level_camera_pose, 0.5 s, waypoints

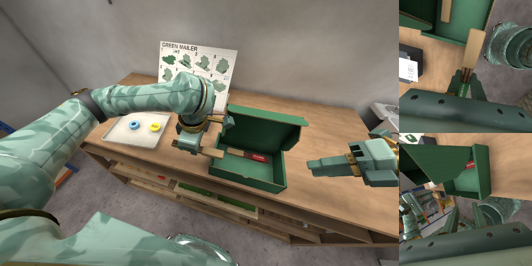R 303 326 152, -68 70 20, 68 71 -19, 30. L -13 360 241, 1 100 8, -28 8 -96, 22. Base. Head 17 50. Camera 1298, 0 77 64, 100 0 0
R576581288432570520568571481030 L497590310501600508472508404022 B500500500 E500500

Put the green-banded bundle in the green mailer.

L538598303505599515471515405017
